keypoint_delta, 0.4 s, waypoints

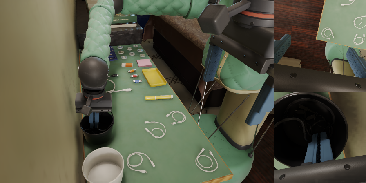R -145 486 464, -11 99 -4, -98 -12 -17, 4. L 160 191 258, 0 100 0, -26 0 97, 110. Camera 514, 1 59 81, 100 -1 0

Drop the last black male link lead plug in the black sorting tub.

R501500500511501503488498498 L500500500500500500500500500
